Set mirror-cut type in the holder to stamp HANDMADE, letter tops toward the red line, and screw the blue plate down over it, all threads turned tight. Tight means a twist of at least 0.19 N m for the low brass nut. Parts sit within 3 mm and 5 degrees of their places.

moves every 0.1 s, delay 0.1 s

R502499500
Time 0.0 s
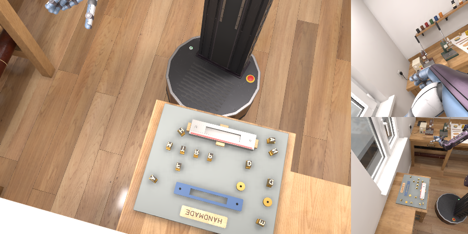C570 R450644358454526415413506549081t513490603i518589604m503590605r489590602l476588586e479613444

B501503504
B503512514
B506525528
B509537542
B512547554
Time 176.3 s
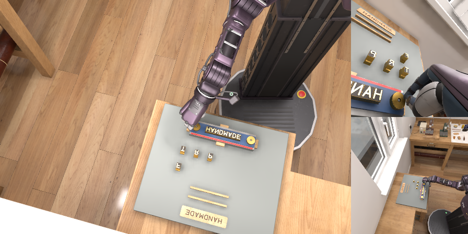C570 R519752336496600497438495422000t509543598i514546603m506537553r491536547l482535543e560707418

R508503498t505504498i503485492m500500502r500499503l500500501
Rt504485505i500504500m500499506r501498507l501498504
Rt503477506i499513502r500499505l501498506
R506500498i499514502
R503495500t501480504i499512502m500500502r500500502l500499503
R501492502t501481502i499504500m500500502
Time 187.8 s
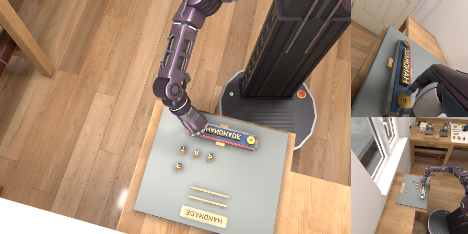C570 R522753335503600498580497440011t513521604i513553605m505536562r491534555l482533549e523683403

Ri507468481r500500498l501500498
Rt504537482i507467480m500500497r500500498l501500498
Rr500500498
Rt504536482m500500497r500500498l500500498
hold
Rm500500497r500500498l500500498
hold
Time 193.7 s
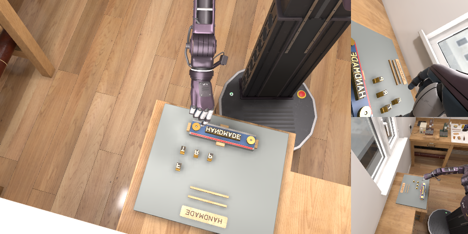C570 R522728336477593473528480406033t512508605i513571605m505536562r492534555l482532550e531679434

hold
R501500498
hold
hold
hold
hold
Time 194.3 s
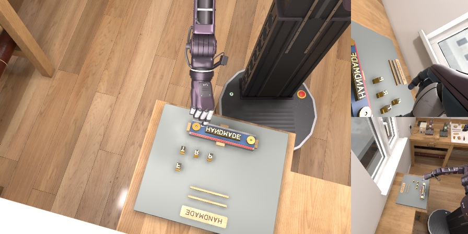C570 R522728335477593473528480406033t512508605i513571605m505536562r492534555l482532550e531679433

hold
hold
hold
hold
hold
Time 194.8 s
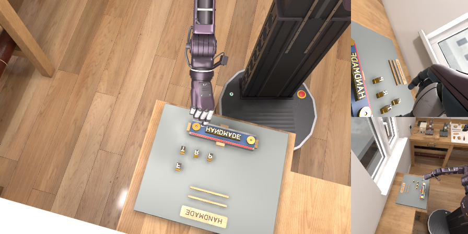C570 R522728335477593473528480406033t512508605i513571605m505536562r492534555l482532550e531679433

done
